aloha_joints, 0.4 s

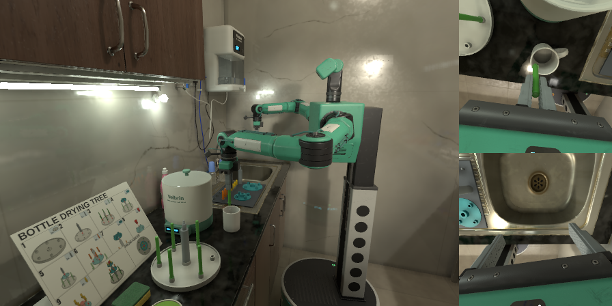R joints 125 79 -122 114 -83 89 -146, 476 -450 288, 0 1 -100, -1 -100 -1, 110. L joints 81 68 -82 104 87 -89 26, 550 411 219, 0 -1 -100, -18 -98 1, 11. Torso joints 756. Base. Camera 381 1402 609, 16 -96 -23, -99 -16 -2
[1.406, 1.189, -1.437, 1.822, 1.510, -1.560, 0.445, 0.10, 2.175, 1.377, -2.130, 1.996, -1.454, 1.553, -2.543, 1.00, 0.756, 0.000, 0.000, 0.000]

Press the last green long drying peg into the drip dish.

[1.407, 1.267, -1.424, 1.575, 1.520, -1.557, 0.130, 0.00, 2.175, 1.376, -2.130, 1.995, -1.453, 1.553, -2.543, 1.00, 0.756, 0.000, 0.000, 0.000]
